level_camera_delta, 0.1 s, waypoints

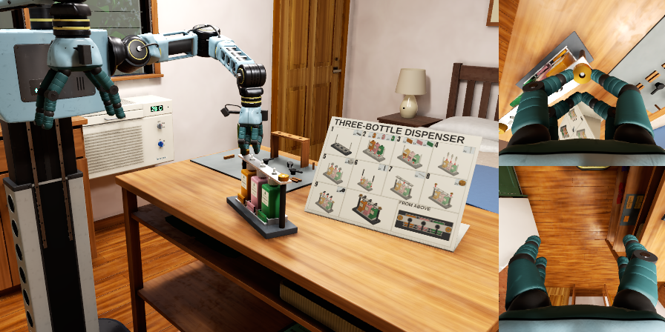R -299 165 805, 0 100 0, 74 0 67, 112, tips 19 -66 131, 19 66 131, -19 66 131, -19 -66 131. L 7 376 1327, 0 100 0, 22 0 97, 19, tips 19 18 130, 19 -17 130, -19 -6 127, -19 5 126. Base. Camera 548, 0 31 95, 100 -1 0

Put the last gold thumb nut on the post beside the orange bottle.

R499500500500500500500 L489501488500602500485t500486495i500525488m500511494r500489494 B500500500
